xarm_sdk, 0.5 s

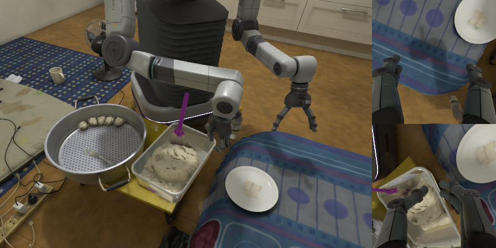R 598 -79 371, -19 8 -98, 96 24 -17, 22, tips 0 -20 145, 12 19 147, -12 19 147. L 637 251 373, 37 -7 -93, -41 -91 -10, 126, tips 0 75 146, 12 -74 147, -12 -74 147. Camera 1085 -425 994, -67 31 -68, 38 92 5
right.set_servo_cartesian([598.3, -78.5, 370.9, -170.4, -6.7, 102.7])
right.set_gripper_position(145)
right.move_thumb(0.0, -19.9, 145.3)
right.move_index(11.5, 18.6, 146.7)
right.move_middle(-11.5, 19.0, 146.6)
left.set_servo_cartesian([637.4, 251.0, 372.6, -173.9, -21.4, -26.5])
left.set_gripper_position(850)
left.move_thumb(0.0, 74.9, 145.6)
left.move_index(11.5, -74.1, 146.6)
left.move_middle(-11.5, -74.0, 146.6)

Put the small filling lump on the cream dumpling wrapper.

right.set_servo_cartesian([537.9, -107.4, 366.8, -161.8, -1.5, 121.3])
right.move_thumb(0.0, -20.7, 145.4)
right.move_index(11.5, 18.3, 146.7)
right.move_middle(-11.5, 18.9, 146.7)
left.set_servo_cartesian([637.5, 250.9, 372.2, -173.9, -21.4, -26.6])
left.move_thumb(0.0, 74.5, 145.9)
left.move_index(11.5, -74.1, 146.5)
left.move_middle(-11.5, -74.1, 146.5)
